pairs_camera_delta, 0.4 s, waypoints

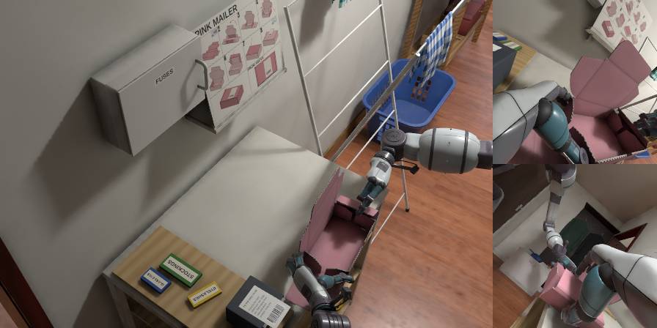R 359 140 1586, -47 87 13, -30 -2 -95, 53, tips 21 8 153, 21 108 155, 9 54 93. L 223 293 1485, 49 -26 83, 85 38 -38, 119, tips 21 29 141, 29 -129 151, 6 -134 150. Base. Camera 2094, 0 -69 -73

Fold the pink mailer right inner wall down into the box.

R: position x=+0 y=-2 z=+1 rotation rx=+0.0 ry=-0.4 rz=-0.4 grip=-1 thumb thumb_x=+0 thumb_y=+2 thumb_z=+0 index index_x=+0 index_y=-1 index_z=-1 middle middle_x=+0 middle_y=+0 middle_z=+1 | L: position x=+1 y=+0 z=-1 thumb thumb_x=+0 thumb_y=+0 thumb_z=+1 index index_x=+0 index_y=+0 index_z=+1 middle middle_x=+0 middle_y=-1 middle_z=+0 | base forward=+0 left=+0 turn_left=+0.0
